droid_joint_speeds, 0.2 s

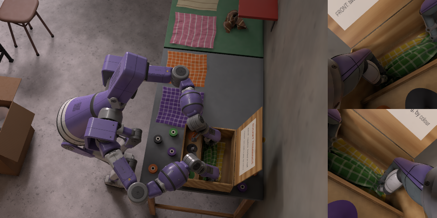R joints 117 55 -82 100 58 -66 50, 619 -236 816, -1 0 -100, 100 0 -1, 0, tips 15 30 124, 20 43 123, 4 45 125, -13 47 122. L joints 121 12 -87 86 50 -81 76, 615 -55 816, -1 -1 -100, -100 0 1, 0, tips 15 -32 124, 21 -46 124, 4 -45 125, -12 -47 122. Torso joints 269. Base. Camera 481 -859 2583, -7 49 -87, 99 14 -1

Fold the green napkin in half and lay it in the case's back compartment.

[-0.02, 0.00, 0.00, 0.00, -0.02, 0.01, 0.01, 1.00, 0.000, 0.000, 0.000, 0.000, 0.000, 0.000, 0.000, 0.000, 0.000, 0.000, 0.000, 0.000, -0.02, 0.00, -0.01, 0.00, -0.02, 0.01, 0.01, 1.00, 0.000, 0.000, 0.000, 0.000, 0.000, 0.000, 0.000, 0.000, 0.000, 0.000, 0.000, 0.000, 0.000, 0.000, 0.000, 0.00]
